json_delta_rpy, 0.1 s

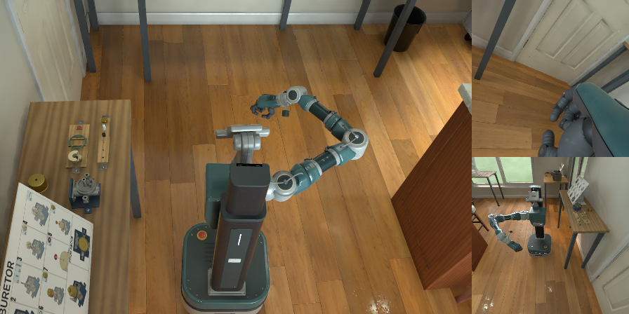R 512 -129 663, 4 15 -99, 31 94 16, 5, tips 17 32 107, 18 61 107, 7 43 74, -10 40 66, -22 39 59. Base. Camera -826 168 2193, 58 -10 -81, -3 -99 9

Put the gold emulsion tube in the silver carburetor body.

{"arm": {"position": {"x": -0.1, "y": 0.0, "z": -10.6}}}
